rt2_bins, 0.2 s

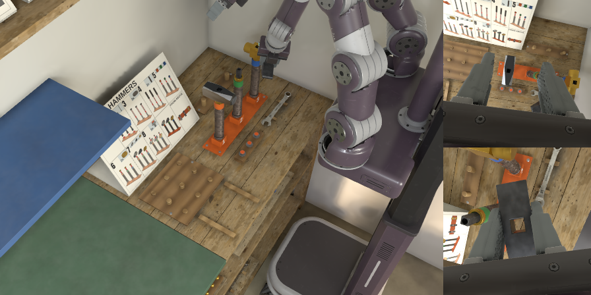R 439 -129 317, 27 -29 -92, -89 -43 -12, 34. L 531 38 593, 52 0 -86, 1 -100 0, 54. Base. Camera -85 1027 1452, 32 -53 -79, -85 -53 1

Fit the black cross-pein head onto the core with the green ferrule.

0 155 141 140 112 126 215 254 128 128 128 128 128 128 109 128 128 128
